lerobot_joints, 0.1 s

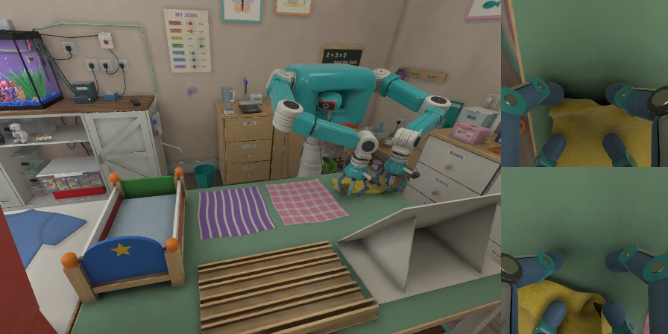R joints 76 33 -80 84 -99 78 21, 485 -106 19, -1 0 -100, -71 -71 1, 47, tips 0 -30 123, 30 0 123, 0 30 123, -30 0 123. L joints 76 27 -79 80 -101 79 22, 488 74 18, 1 0 -100, 70 -71 1, 48, tips 0 31 123, 30 0 123, 0 -31 123, -30 0 123. Torso joints 393. Base. Camera 1100 -691 546, -84 23 -50, 25 97 3
{"right_j1.pos": 76.0, "right_j2.pos": 32.5, "right_j3.pos": -79.9, "right_j4.pos": 83.5, "right_j5.pos": -99.4, "right_j6.pos": 78.1, "right_j7.pos": 21.4, "right_grip.pos": 37, "right_thumb_x.pos": 0.0, "right_thumb_y.pos": -30.2, "right_thumb_z.pos": 123.4, "right_index_x.pos": 30.1, "right_index_y.pos": 0.0, "right_index_z.pos": 123.4, "right_middle_x.pos": 0.0, "right_middle_y.pos": 30.1, "right_middle_z.pos": 123.2, "right_ring_x.pos": -30.2, "right_ring_y.pos": 0.0, "right_ring_z.pos": 123.2, "left_j1.pos": 76.4, "left_j2.pos": 27.5, "left_j3.pos": -79.0, "left_j4.pos": 79.7, "left_j5.pos": -100.7, "left_j6.pos": 78.7, "left_j7.pos": 22.1, "left_grip.pos": 38, "left_thumb_x.pos": 0.0, "left_thumb_y.pos": 30.6, "left_thumb_z.pos": 123.2, "left_index_x.pos": 30.2, "left_index_y.pos": 0.0, "left_index_z.pos": 123.4, "left_middle_x.pos": 0.0, "left_middle_y.pos": -30.8, "left_middle_z.pos": 123.5, "left_ring_x.pos": -30.3, "left_ring_y.pos": 0.0, "left_ring_z.pos": 123.4, "t1.pos": 393.2, "forward.pos": 0.0, "left.pos": 0.0, "turn_left.pos": 0.0}

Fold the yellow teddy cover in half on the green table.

{"right_j1.pos": 76.2, "right_j2.pos": 32.5, "right_j3.pos": -79.8, "right_j4.pos": 83.6, "right_j5.pos": -99.2, "right_j6.pos": 78.3, "right_j7.pos": 21.4, "right_grip.pos": 37, "right_thumb_x.pos": 0.0, "right_thumb_y.pos": -30.4, "right_thumb_z.pos": 123.4, "right_index_x.pos": 31.2, "right_index_y.pos": 0.0, "right_index_z.pos": 123.4, "right_middle_x.pos": 0.0, "right_middle_y.pos": 30.9, "right_middle_z.pos": 123.1, "right_ring_x.pos": -31.1, "right_ring_y.pos": 0.0, "right_ring_z.pos": 123.2, "left_j1.pos": 76.6, "left_j2.pos": 27.6, "left_j3.pos": -78.9, "left_j4.pos": 79.9, "left_j5.pos": -100.6, "left_j6.pos": 78.9, "left_j7.pos": 22.2, "left_grip.pos": 38, "left_thumb_x.pos": 0.0, "left_thumb_y.pos": 30.7, "left_thumb_z.pos": 123.2, "left_index_x.pos": 31.0, "left_index_y.pos": 0.0, "left_index_z.pos": 123.6, "left_middle_x.pos": 0.0, "left_middle_y.pos": -31.3, "left_middle_z.pos": 123.5, "left_ring_x.pos": -31.0, "left_ring_y.pos": 0.0, "left_ring_z.pos": 123.2, "t1.pos": 393.2, "forward.pos": 0.0, "left.pos": 0.0, "turn_left.pos": 0.0}
